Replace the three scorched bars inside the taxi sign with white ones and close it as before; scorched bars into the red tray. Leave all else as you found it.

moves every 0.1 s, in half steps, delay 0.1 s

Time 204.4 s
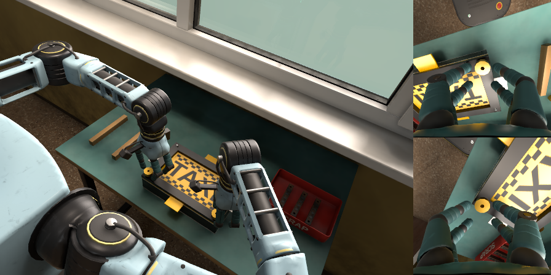C546 R526663342500600500499500600035t518474631i519525631m481525631r481475631e536610266 L479663375500600500434500575035t519526631i519475631m481475631r481525631e413610414

hold
R497498501500502500500t500505500i500495500m500495500r500505500 L497498501501502498500t500494499i500504500m500505500r500496500
R497498501500504500500 L498498499501504498500
R498498499500510500500m500495500r500505500 L498498499500510500500t500495500i500504500m500505500r500496500
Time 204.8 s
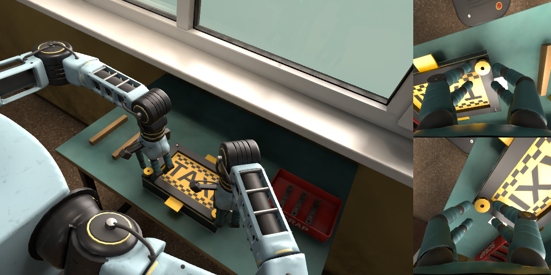C546 R526663342500600500499500600033t518475631i519525631m481524631r481475631e536610266 L479663375500600500435500576033t519524631i519475631m481476631r481524631e413610414

R498498496500522500500t500504500i500495500m500495500r500505500 L500500496500522500500t500496500i500504500m500505500r500496500
R495498488500562500500t500504500m500495500r500505500 L503500490500560500500t500496500i500504500m500504500r500496500
R492498482500602500500t500503499i500495498m500494498r500506498 L504500484500602500500t499500500i500504500r500496500
R489498480500632500500t500517492i500474487m500474487r500526487 L503498479500632500500t499493498i500509497m500509497r500491497
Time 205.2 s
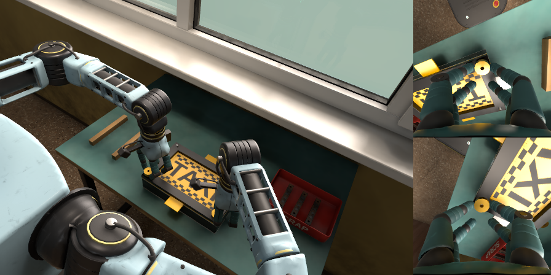C546 R526662341500600500515500599023t518480631i519519631m481518631r481482631e535609265 L479663375500600500447500585023t519519631i519480631m481482631r481519631e414609413

R484500479500642500500t500529484i500458472m500460472r500540472 L499498477500642500500t500480491i500528486m500528486r500473487
R481498485500646500500t500530483i500456468m500464472r500536472 L495498476500644500500t500469483i500541473m500539472r500462474
R477498487501646498500t500528485i500457470m500471478r500529478 L490498478500646500500t500471484i500539474m500530478r500471479
R476496493500646500500t500527486i500458472m500473480r500527480 L484498479500646500500t500476488i500536479m500522485r500478486
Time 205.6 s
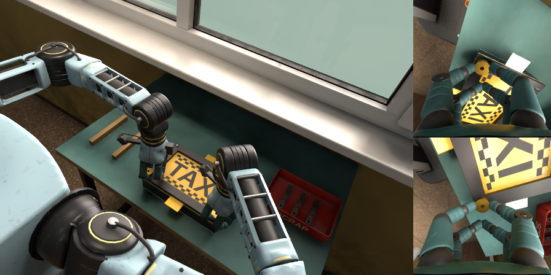C546 R524663338500600500582500557018t518483629i519518630m481505626r481495626e534608262 L480663371500600500526500597019t519517630i519482630m481496626r481506626e415609412

R474496497500646500500t500526487i500460474m500474482r500526482 L480498482498646499500t500478489i500534480m500520487r500480487
R476498502500646500500i500460475 L478496485498646499500t500478490i500533482m500519488r500481489
R475498507500646500500t501525488i500461476m500475483r500525483 L475496491500644500500t500479490i500532482m500518488r500482489
R478496510500646500500t501524489i500462477m500476484r500524484e510502519 L474498497500644500500t500479491i500532483m500518489e497498505
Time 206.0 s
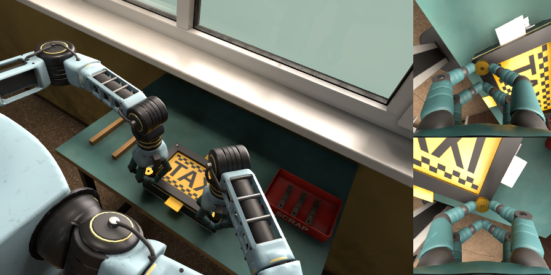C546 R520663338500600500596500472018t518483629i519518630m481505626r481495626e534608262 L477663368500600500591500541018t519517630i519482630m481496626r481506626e415608412

R480496514500646500500t500523489i500463478m500477485r500523485 L474498501500646500500t500480491i500531484m500517490r500483490e484498512
R485496519501646498500t500523490i500464479m500478486r500522486 L475498507500646500500e480498514
R488498521501646498500t500522490i500465480m500479486r500521486e512506528 L478498510501646498500t500481492i500530484m500516490r500484491e481500512
R494498522501646498500i500466481m500480487r500520487 L480496514501644498500
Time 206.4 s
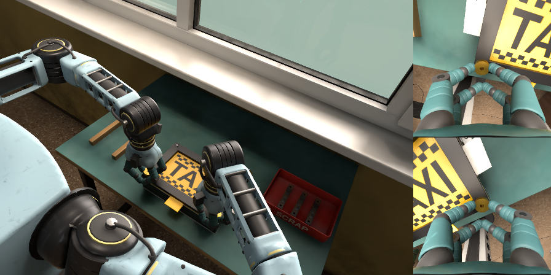C546 R518663340500600500539500408018t519483630i519517630m481505626r481495626e536610266 L474663368500600500589500455019t519517630i519482630m481495626r481506626e412608414

R499496522501646498500t500521491i500468482m500481488r500519488 L485498519500644500500
R504498521500646500500t499520491i500468483m500482489r500518489 L490498522500646500500
R510498519500646500500 L494498522500646500500t500482492i500529485m500515491r500485491
R513498514501646498500t500520492i500469484 L499496522500646500500
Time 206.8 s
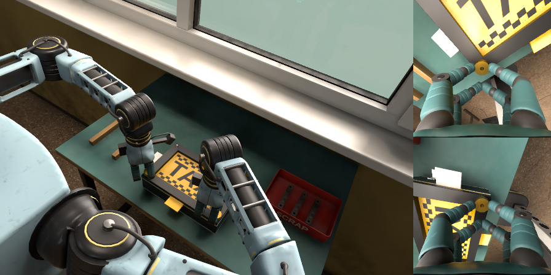C546 R518663344500600500453500412018t519483630i519517630m481505626r481495626e537610270 L471663371500600500522500403019t519517630i519482630m481495626r481506626e409608416

R516496512501646498500 L504496521500646500500
R517496507501646498500 L510498519500646500500
R520496502501646498500i500470484m500483490r500517490 L514498515501646498500
R520498497500646500500t500519492i500471485m500484491r500516491 L516496512501646498500
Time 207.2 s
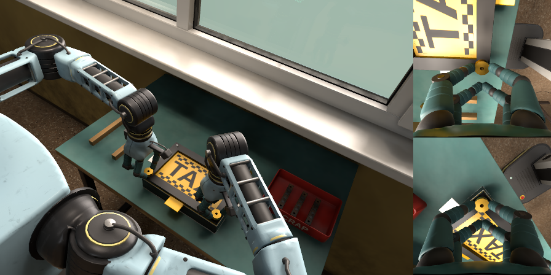C546 R521663346500600500402500481018t519482630i519517630m481505626r481495626e537611272 L472663375500600500438500421019t519517630i519482630m481495626r481506626e408608417

R518498492500646500500i500472486m500485491r500515491 L518496508501646498500
R517496487500646500500t500518493i500473487m500485492r500515492 L521496503500644500500
R513496485501638498500m500486492r500514492 L520496497500636500500
R507498488500596500500i500474487 L514496496500596500500
